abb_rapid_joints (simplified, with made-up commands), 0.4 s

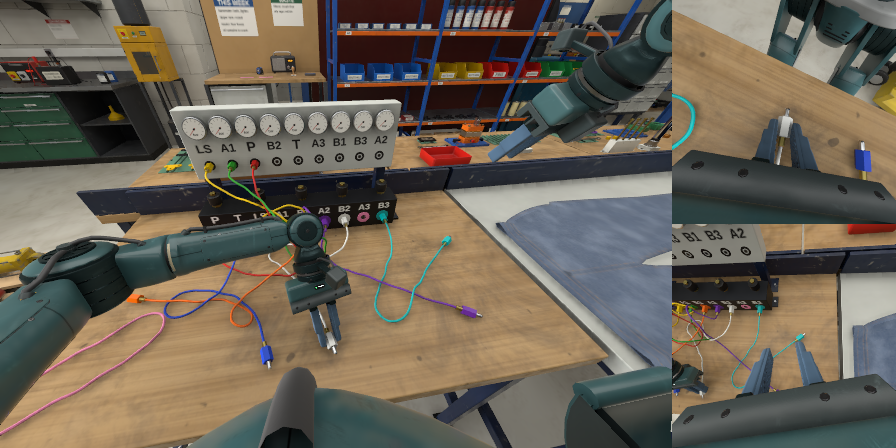R joints 116 78 -83 107 96 -88 17, 459 -372 301, 51 13 -85, 25 -97 1, 32. L joints 75 15 -90 92 110 -87 -91, 310 -29 20, -56 -14 -81, -23 97 0, 18. Torso joints 336. Base. Camera 114 -13 455, 77 -11 -63, -15 -99 0
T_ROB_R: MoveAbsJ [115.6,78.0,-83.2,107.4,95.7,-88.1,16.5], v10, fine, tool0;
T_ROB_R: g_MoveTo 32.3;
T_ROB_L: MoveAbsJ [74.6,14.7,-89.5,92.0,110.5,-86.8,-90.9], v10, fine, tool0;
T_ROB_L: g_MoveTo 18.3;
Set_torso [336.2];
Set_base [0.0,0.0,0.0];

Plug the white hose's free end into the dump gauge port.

T_ROB_L: MoveAbsJ [76.6,12.9,-87.1,96.1,111.3,-81.6,-76.5], v150, fine, tool0;
T_ROB_L: g_MoveTo 0.3;
Set_base [-0.2,0.1,0.0];
